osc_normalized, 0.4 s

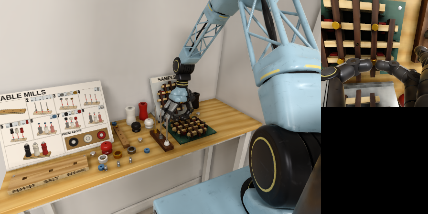R 680 -97 51, -12 10 -99, -6 99 11, 5, tips 0 -17 158, 30 94 176, 0 12 160, -30 95 177. Base. Camera -73 313 547, 83 -34 -44, -38 -93 -1

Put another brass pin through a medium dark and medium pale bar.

[0.001, 0.000, -0.038, 0.000, 0.000, 0.000, 1.00, 0.000, 0.000, 0.000, 0.000, 0.000, 0.000, 0.000, 0.000, 0.000, 0.000, 0.000, 0.000, 0.000, 0.000, 0.000]
